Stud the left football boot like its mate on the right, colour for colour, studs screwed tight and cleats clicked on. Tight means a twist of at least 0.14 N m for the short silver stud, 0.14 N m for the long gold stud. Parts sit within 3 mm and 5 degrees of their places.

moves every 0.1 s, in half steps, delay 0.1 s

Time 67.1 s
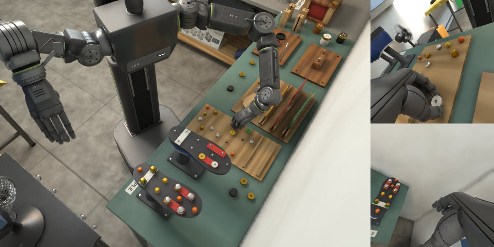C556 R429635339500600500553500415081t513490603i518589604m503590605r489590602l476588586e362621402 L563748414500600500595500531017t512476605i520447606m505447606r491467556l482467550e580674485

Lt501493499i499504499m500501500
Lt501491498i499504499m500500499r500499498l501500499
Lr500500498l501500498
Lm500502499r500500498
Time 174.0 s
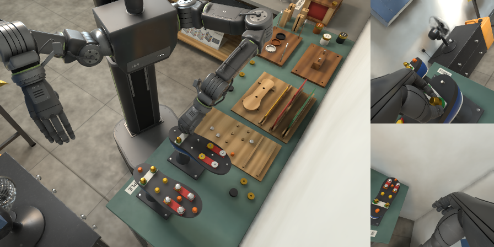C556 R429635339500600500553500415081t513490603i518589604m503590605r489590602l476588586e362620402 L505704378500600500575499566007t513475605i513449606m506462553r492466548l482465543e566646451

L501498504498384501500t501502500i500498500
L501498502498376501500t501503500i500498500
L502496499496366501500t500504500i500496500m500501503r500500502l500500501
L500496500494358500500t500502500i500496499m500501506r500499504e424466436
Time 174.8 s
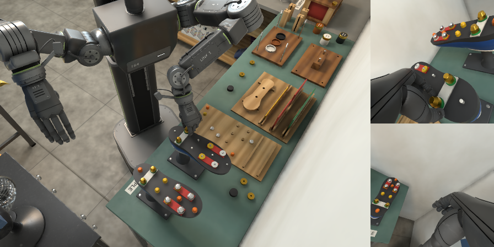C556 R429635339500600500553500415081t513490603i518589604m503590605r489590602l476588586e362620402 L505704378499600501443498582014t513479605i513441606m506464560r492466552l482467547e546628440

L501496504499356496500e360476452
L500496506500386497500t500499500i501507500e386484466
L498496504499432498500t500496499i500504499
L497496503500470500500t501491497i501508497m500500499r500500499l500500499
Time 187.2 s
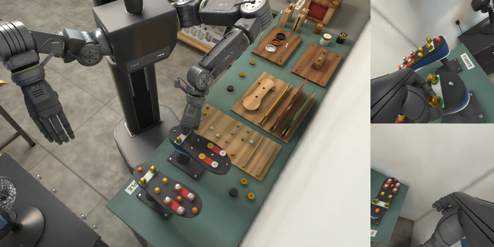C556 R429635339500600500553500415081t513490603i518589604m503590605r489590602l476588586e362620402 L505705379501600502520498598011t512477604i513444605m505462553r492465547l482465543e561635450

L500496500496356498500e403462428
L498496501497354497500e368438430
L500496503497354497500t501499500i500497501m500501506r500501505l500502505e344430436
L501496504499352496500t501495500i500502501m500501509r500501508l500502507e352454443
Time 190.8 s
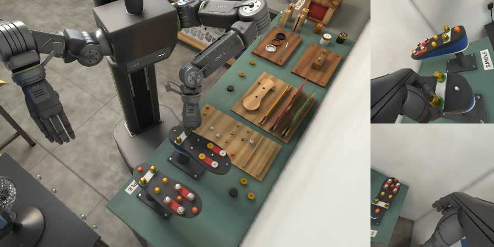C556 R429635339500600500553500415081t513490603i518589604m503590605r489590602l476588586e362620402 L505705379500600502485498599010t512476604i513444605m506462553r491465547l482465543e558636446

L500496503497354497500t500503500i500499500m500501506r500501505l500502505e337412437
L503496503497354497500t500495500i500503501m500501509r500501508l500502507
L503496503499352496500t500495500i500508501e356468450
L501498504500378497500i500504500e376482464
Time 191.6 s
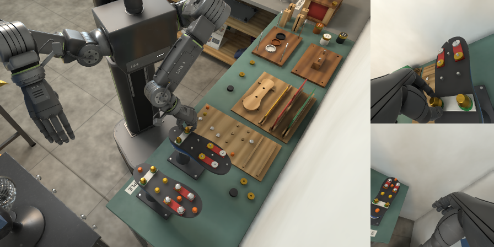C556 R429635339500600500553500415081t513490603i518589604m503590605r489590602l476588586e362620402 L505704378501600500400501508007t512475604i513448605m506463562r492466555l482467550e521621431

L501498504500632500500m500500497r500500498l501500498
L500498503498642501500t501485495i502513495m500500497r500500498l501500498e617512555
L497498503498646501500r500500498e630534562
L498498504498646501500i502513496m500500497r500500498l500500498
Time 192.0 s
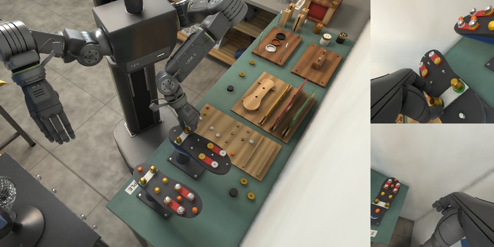C556 R429635339500600500553500415081t513490603i518589604m503590605r489590602l476588586e362620402 L505705378500600501426500568006t513475604i513450605m506463559r492466552l483467547e536621438

L501498504498646501500
L501498504498640501500m500500497r500500498l500500498e577528558
L501498504498630501500
L500498503497620503500
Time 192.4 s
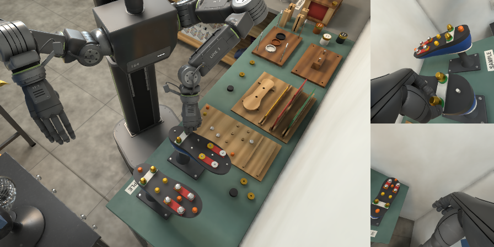C556 R429635339500600500553500415081t513490603i518589604m503590605r489590602l476588586e362620402 L505705378500600502500498600005t513473604i513448605m506463555r492466550l482467545e555627448

L500498500497616503500t500488496i503515494m500499498r500499498l500499499e564602513
L500498500495618504500e564648497
L501498502497600505500
L503496503497566505500
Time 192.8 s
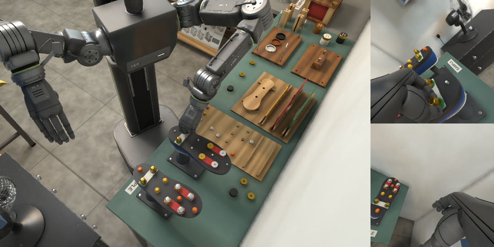C556 R429635339500600500553500415081t513490603i518589604m503590605r489590602l476588586e362620402 L505705378502600501563498578006t512474604i514449605m506462553r492465548l482466544e564640451

L503498503498510501500t500493498i500507498
L500498503500452500500t499500500i500501500e489446509
L500498503500412500500t500501500i500499500
L501498504500394500500t500502500i500499500e464406502
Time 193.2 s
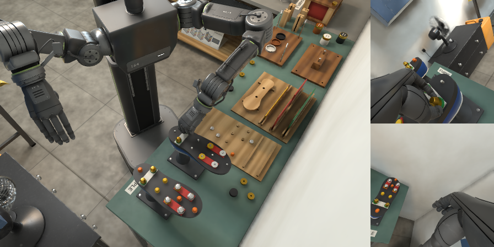C556 R429635339500600500553500415081t513490603i518589604m503590605r489590602l476588586e362620402 L505705378500600500575499566007t512475604i513448605m506462553r492465548l482466544e566647451

L501498504498388501500t501502500i500498500e471446491
L501498502498378501500t501503500i500498500
L503496500496368501500t500502500i500499499
L502496499494360500500e428470438
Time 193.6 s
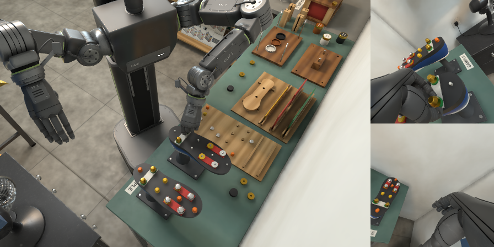C556 R429635339500600500553500415081t513490603i518589604m503590605r489590602l476588586e362620402 L505705379500600502522498598011t512477604i514445606m506462553r492465548l482466544e561635450

L500496500496356498500e403460428
L498496501497354497500i500499500m500500501r500500501l500500501e369438428
L498496504499354496500t501500501i499497501m500501507r500501503l500501503e344428436
L501496504499354496500t501495501i500503501m499501510r500501508l500501506e352452443
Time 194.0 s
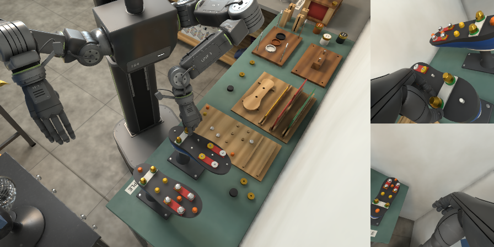C556 R429635339500600500553500415081t513490603i518589604m503590605r489590602l476588586e362620402 L505705378499600501445499583013t512478604i513444605m506462553r492465548l482466544e548629440

L501496504500354497500t501495500i500509500e355468451
L498496504499382498500t500493500i500506500e381482466
L497496503499428498500t500497499i500504500
Lt501491498i500505498m500500499r500500499
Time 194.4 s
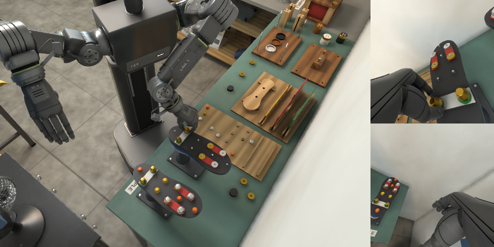C556 R429635339500600500553500415081t513490603i518589604m503590605r489590602l476588586e362620402 L505705378500600500402500518008t512476605i513448606m505463562r492466555l482467549e525621432

Lt503487496i502512496m500500497r500500497l501499498
Lt503484495i503516494
Lm500500497r500500497l501500498
L501498504500510500500t502484495i502516494m500500497l500500498
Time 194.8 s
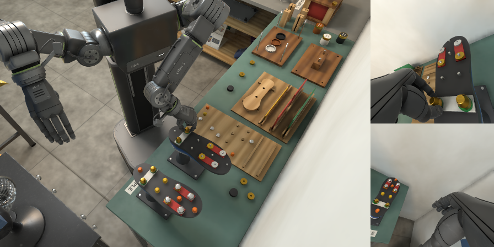C556 R429635339500600500553500415081t513490603i518589604m503590605r489590602l476588586e362620402 L505704378500600500400500505005t512474605i513449606m505463560r492466553l482467548e520621431

L501500504501550502500r500500498l500500498e550508509
L503498503501594502500m500500497r500500498l500500498e585508525
L501498502500624500500
L500498503498638501500m500500498r500500498l500500498
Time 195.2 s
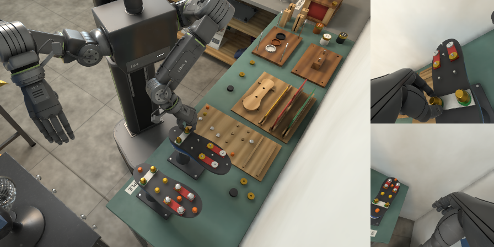C556 R429635339500600500553500415081t513490603i518589604m503590605r489590602l476588586e362620402 L505705378500600501404500527005t513474605i513449605m505463557r492466551l482467546e526621433

L498498504498644501500m500500498r500499498e630532559
L498498504498646501500e637552564
L500500503498646501500i503515494m500500498l500499499
L501500504498644501500r499499499
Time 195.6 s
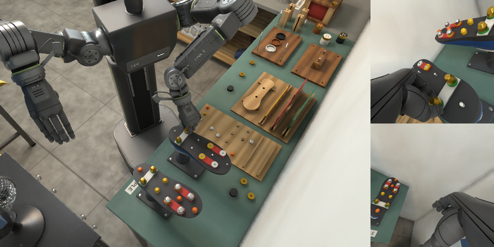C556 R429635339500600500553500415081t513490603i518589604m503590605r489590602l476588586e362620402 L505705378500600501453499588005t513474605i513449605m505463555r492466549l482467544e546624442

L500500506498636501500
L501498504498626501500
L500498500497620503500e555576521
L500498500495620504500e555626503
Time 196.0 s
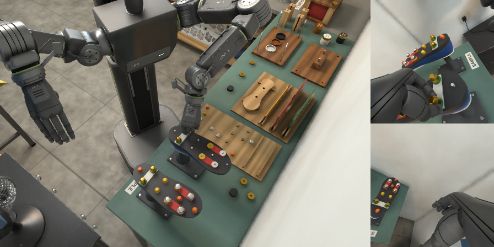C556 R429635339500600500553500415081t513490603i518589604m503590605r489590602l476588586e362620402 L505705379501600502529498596005t513472604i514447606m505463553r491465548l482466543e559631451

L501498502497610505500
L501498502497576505500i502516494m500499499r500499499l500499499
L500498503498528504500t501490497i501511496
L500498503498468501500t499498499i500503499m500501500r500501500l500500501
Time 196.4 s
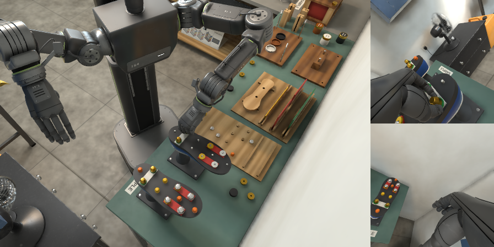C556 R429635339500600500553500415081t513490603i518589604m503590605r489590602l476588586e362620402 L505705378500600500578499562005t513473605i514448605m505462553r491465547l482465543e567649451

L500498503500422500500t499501500i500499500m500501501r500501501l500501501
L501498504500396500500t499501500i500498500e477424504
L501498504500386500500t500502500i500498500e476446494
L500498503498378501500t501502500i500498500
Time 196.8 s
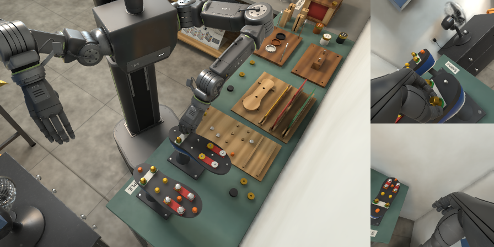C556 R429635339500600500553500415081t513490603i518589604m503590605r489590602l476588586e362620402 L505705379501600501556499583008t512475605i514446606m505463553r491465548l481466543e565642452

L502496499496368501500t501505500i500497500m500500502r500500501l501500501
L502496499494360500500t500503500i499497500m500500505r500501503l501501503e428462438
L500496500496356498500i499497500m500500505e397442427
L498496501497354497500i499500500m500500505l501502503e362416429
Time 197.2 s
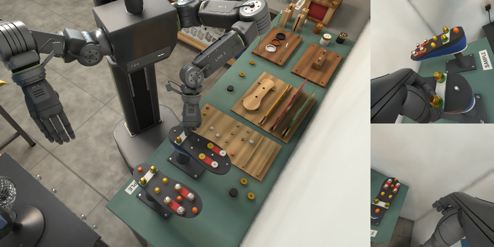C556 R429635339500600500553500415081t513490603i518589604m503590605r489590602l476588586e362620402 L505705379500600502487498599014t513479605i513442606m505463556r492466549l482466545e559636446

L500496503497354497500m500500504r500499503e334410437
L501496502497354497500t500494500i500506500m500500504r500500505l500500504
L503496503499352496500i500506500m500500502r500500504e356468450
L501498504500374497500t500494500i500507500e374480461
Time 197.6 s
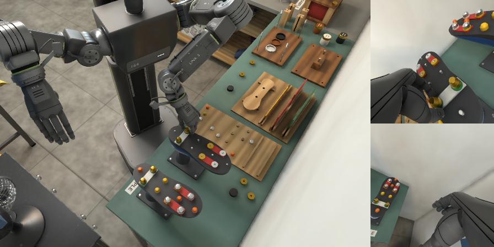C556 R429635339500600500553500415081t513490603i518589604m503590605r489590602l476588586e362620402 L505705378499600500418499557012t512478605i513443606m505463561r492466554l482468548e536623436

L498496504499418498500t500497499i500504499
L498498504500480500500t501493498i501505498m500500499r500500499l500500499e474496494
L500500503501550502500t502488496i502510496m500500497r500500497l500500498e549510511
L500500503501602502500t503484495i503515494l501500498
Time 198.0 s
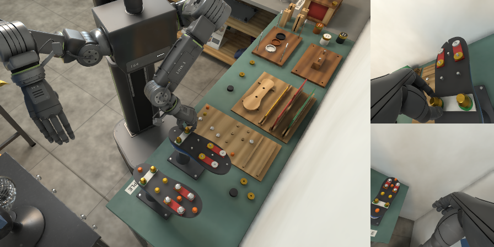C556 R429635339500600500553500415081t513490603i518589604m503590605r489590602l476588586e362620402 L505704378501600500400501508007t512475605i513448605m505463562r492466555l482467550e521621431

L500498503500630500500t502485495i502514495m500500497r500500498l501500498
L500498503498642501500m500500497r500500498l501499498e611508555
L498498504500644500500r500500498e629532560
L498498504498646501500m500500497r500500498l500500498
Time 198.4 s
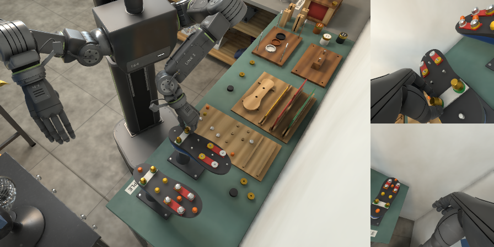C556 R429635339500600500553500415081t513490603i518589604m503590605r489590602l476588586e362620402 L505705378500600500425500566006t513474604i513449605m505463558r492466552l483467547e536621437

L500498503498646501500e609538567
L501498504498642501500t500486495m500500498r500500498l500500498
L500498506498630501500m500500498r500500498
L500498503498620501500
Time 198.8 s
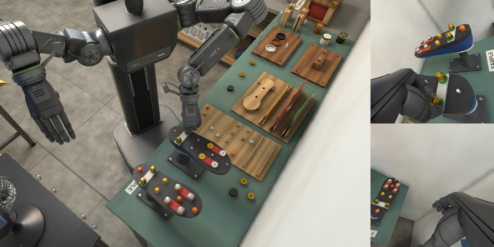C556 R429635339500600500553500415081t513490603i518589604m503590605r489590602l476588586e362620402 L505705378501600501498499600005t513473604i513448605m505463555r492466550l482467545e554627448

L500496500497616503500t500488497m500499498r500499498l500499498e561592516
L500496500498618504500e565644502
L501496502498602507500
L503498503497570505500t502485495r500499499l500499499
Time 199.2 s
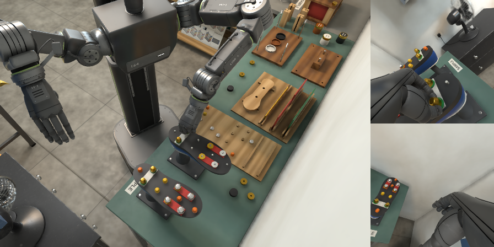C556 R429635339500600500553500415081t513490603i518589604m503590605r489590602l476588586e362620402 L505705378502600501562498579006t512474604i513449605m505462553r492466548l482466543e564639451

L501498502497518503500t500492498i501508498
L500498503497458500500t499500500i500501500r500500501l500500501e491452508
L500498503500416500500t499501500i500499500r500501501l500501501e471396509
L501498504500394500500t499502500i500499500e463400503
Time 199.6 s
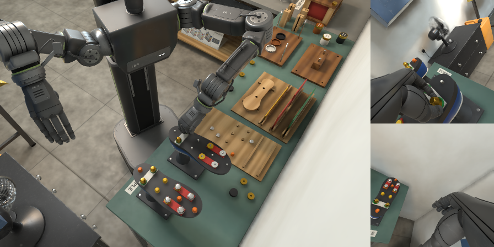C556 R429635339500600500553500415081t513490603i518589604m503590605r489590602l476588586e362620402 L505705378500600500576500565007t512475605i513448605m505462553r492465547l482465543e567647451

L501498504500388500500t500502500i500498500e469442492
L500498503498380501500t500503500i500498500
L503496500496368501500t500504500i500497499
L502496499494360500500e431470438
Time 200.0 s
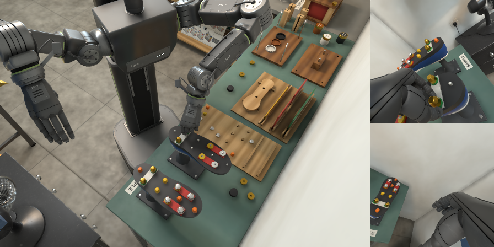C556 R429635339500600500553500415081t513490603i518589604m503590605r489590602l476588586e362620402 L505705379501600502524498597011t511477605i513445606m505462553r492466548l481466543e561635450

L500496500496356498500m500500501e406462428
L498496501497354497500t501500499m500501504r500500503l500500502e375440429
L500498503497354497500t501500500m500500505l500501503e347428437
L501496504497354497500t501494500i500504501m500501508r500500507l501501506e352450443
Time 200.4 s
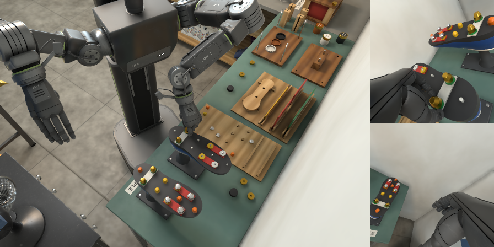C556 R429635339500600500553500415081t513490603i518589604m503590605r489590602l476588586e362620402 L505705378499600501446499584015t511480605i513442605m505462554r492466549l481466544e548629440

L501496504499354496500t501491500i501509501l501501505e355468451
L498496504499378498500t501497500i500502500e378482463
L497496503500422500500t501493498i500505498m499500500r499500500l501500500
Lt502487496i501508496m500500497r500500497l500500498
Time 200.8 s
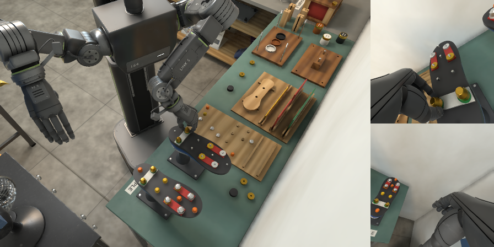C556 R429635339500600500553500415081t513490603i518589604m503590605r489590602l476588586e362620402 L505705378500600500402500520008t512476605i513448606m506463562r492466555l482467550e525622432

Lt502486495i502511495
L501498504t502486496i502513496m500500497l500500498
Li502512496m500500497r500500498l501500498
Lt502491497i501508498r500500498
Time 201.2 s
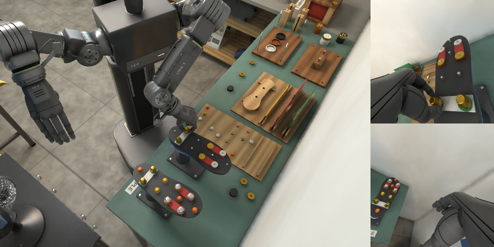C556 R429635339500600500553500415081t513490603i518589604m503590605r489590602l476588586e362620402 L505705378500600500400500504005t512473604i513448604m505463559r492466553l482467548e520621431

Lt501495499i500504499m500500497r500500498l500500498
L501498504500522500500r500500498l500500498e517502504
L503500503500560500500e560514511
L501500502500594500500r499499499l500499499
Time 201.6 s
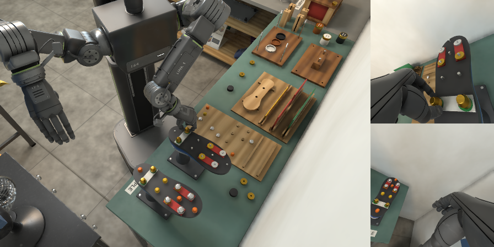C556 R429635339500600500553500415081t513490603i518589604m503590605r489590602l476588586e362620402 L505704378500600500400500507006t512474604i513448605m505463555r492466550l482467545e521621431

L501498502500614500500t500493498e577490540
L500498503498622501500t500491497i501506498m500499499r500499499
L498498504500624500500t500489497i501507498r500499498l500499499e611526549
L500498503500624500500t500487496i501509497m500499498
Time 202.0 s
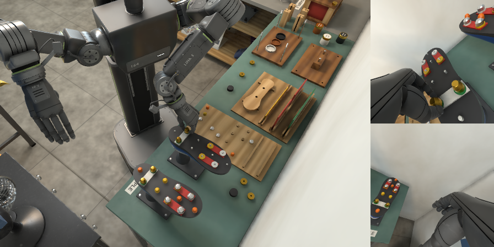C556 R429635339500600500553500415081t513490603i518589604m503590605r489590602l476588586e362620402 L505705378500600500420500560006t513475604i513448605m505463555r492465549l482466544e534620437

L503498503498624501500t500487496i502511496l500499499
L503498503498624501500t500486496i502513496r500499499
L500498503498624501500i502512496
L500500503498624501500
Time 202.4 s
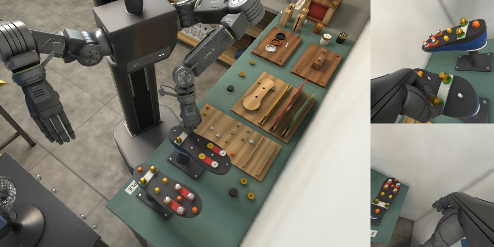C556 R429635339500600500553500415081t513490603i518589604m503590605r489590602l476588586e362620402 L505705378500600501479499598006t513473604i513448605m505462553r492464547l482465543e552627446

L501498502497620503500
L501498502497602503500e551566519
L500496500495566504500
L501498502497520503500t499492498i501508498
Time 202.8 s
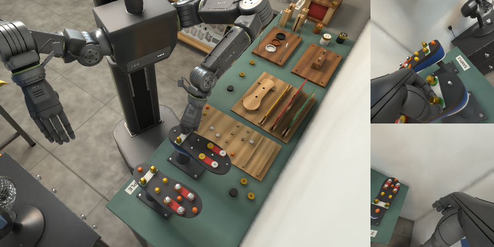C556 R429635339500600500553500415081t513490603i518589604m503590605r489590602l476588586e362620402 L505705379501600501545499589005t514473604i513447605m505462553r492464547l482465543e561633452

L501500502500466500500t499498500i500501500e489484496
L500500503502424499500t499500500i500499500e480474489
L498500501500396500500t499501500i500498500
L500498500497382500500t500502500i500498500
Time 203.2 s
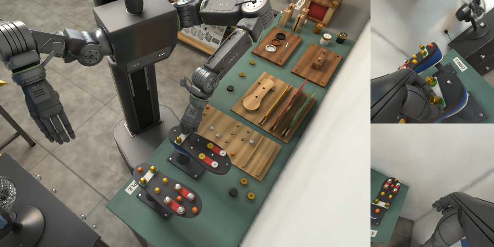C556 R429635339500600500553500415081t513490603i518589604m503590605r489590602l476588586e362620402 L505705379501600501540499592007t514473605i513446605m505462553r492464547l482465543e562634452

L502496499494378500500t500503500i500498500e444480448
L500496500496376498500i500498500e422466441
L498496501496376498500t500502499i500499500e404460438
L500498503499374498500t500502500m500500501r500501501l500501501e380446440
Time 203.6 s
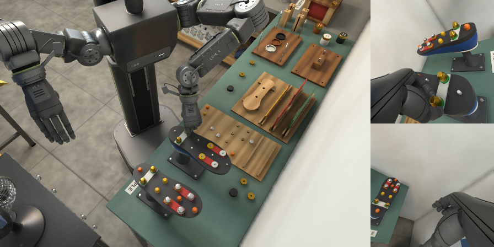C556 R429635339500600500553500415081t513490603i518589604m503590605r489590602l476588586e362620402 L505705378499600501473499596011t513477605i513443605m505462553r492464547l482465543e554631445

L501498504500374497500t500502500m500501505r500500503l500500502e362438448
L501496504500374497500m500502506r500502505l500501504
L501496504500374497500r500501503l500501502e384484455
L501498504500384497500m500501503r500502503l501502503e389490464
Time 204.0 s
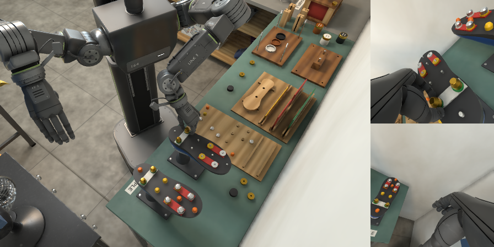C556 R429635339500600500553500415081t513490603i518589604m503590605r489590602l476588586e362620402 L505705378499600500416499555013t513478605i513443605m505463557r492465550l482465545e535622436

L498498504500418497500i500499500m500500502r500501503l501501503
Lm500500502
Lm500500502r500500502
L501498504l500500501
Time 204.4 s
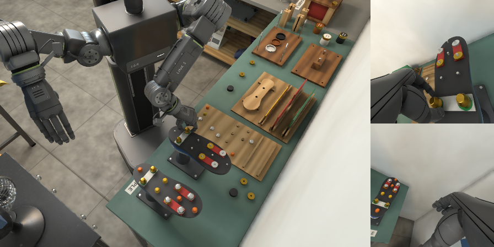C556 R429635339500600500553500415081t513490603i518589604m503590605r489590602l476588586e362620402 L505704378500600500400500506013t513479605i513442605m505464560r492467554l482467549e521621431

Lm500499501
Lt500499500m500499501r500500501
Lt500495500i500505500
hold
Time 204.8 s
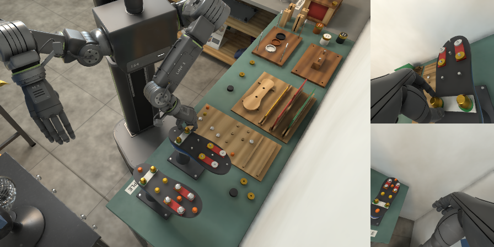C556 R429635339500600500553500415081t513490603i518589604m503590605r489590602l476588586e362620402 L505704378500600500400500504013t513478605i513442605m506464562r492467555l482467550e520621431

L501498504500502500500i500505500
Lt500494498i501505498r500500499
L503498503t501484494i502515494m500500498r500500498l500500498
L501500502500502500500t502475490i504522490m500500497r500500497
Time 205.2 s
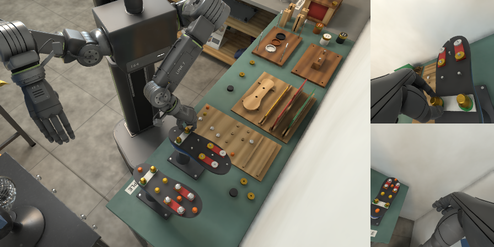C556 R429635339500600500553500415081t513490603i518589604m503590605r489590602l476588586e362620402 L505704379500600500400500505007t513475604i513447605m506464562r492467555l482467550e520621431

L501498502500510500500t504469485i506527486l501500498
L501498504500520500500t506464480i507531482m500500497r500500498l501499498e520502504
L501498504498530501500i507531481r500500498e532506507
L503498503498536501500i507531482m500500497r500500498l500500498e541510507
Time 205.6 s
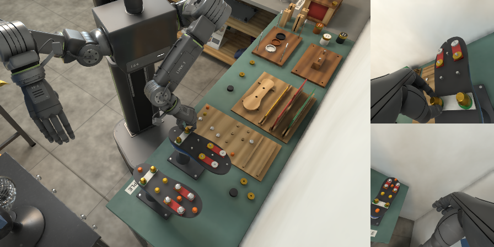C556 R429635339500600500553500415081t513490603i518589604m503590605r489590602l476588586e362620402 L505704378500600500401500512004t512473604i513449604m506463558r492467552l483467547e521621431

L503498503500538500500t505469484i506529485r500500498l500500498e543512507
L503498503500538500500t503472487i505525488m500500497r500500498e545516506
L501498502500538500500t501476490i504521491r500500498l500500498
L501498502500538500500t499482493i503515494m500500498r500499498
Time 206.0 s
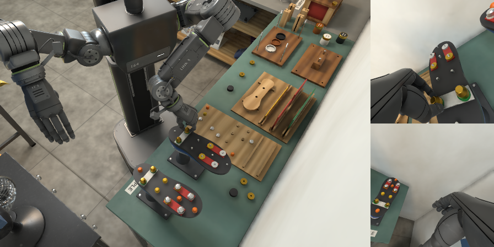C556 R429635339500600500553500415081t513490603i518589604m503590605r489590602l476588586e362620402 L505704379500600500406500533004t515473604i513449604m506463555r492467550l482466545e528623433

L501498502500538500500t498487496i502511497m500499498l500499499
L501498502498538501500t497490497i501507498l500499499
L501498502498538501500t497491498i501507498r499499499
L503498503500538500500t497492498i501506498l500499499
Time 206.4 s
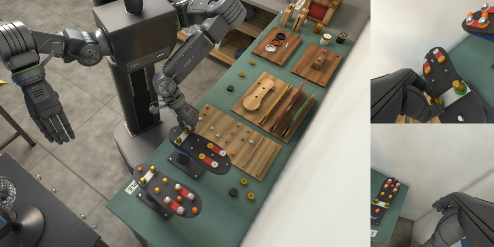C556 R429635339500600500553500415081t513490603i518589604m503590605r489590602l476588586e362620402 L505704379500600500415500553006t515473604i513448605m506462553r492466548l482466543e533623435

L501498504500538500500t497491497
L501498504500538500500r500499499
L503500503500538500500t497481492i503517493m500500501r500499501l500500501
L503498503500538500500t500469484i506530484
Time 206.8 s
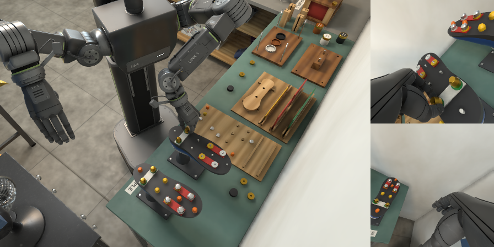C556 R429635339500600500553500415081t513490603i518589604m503590605r489590602l476588586e362620402 L505704379500600500428500570005t516473604i513448605m506462553r491465547l482465543e538622438

L503498503498536501500t501463478i508535478
L503498503498534501500t501464479r500500499
L503498503500530500500t500464479m500500499l500500499e536518514
L503498503500528500500
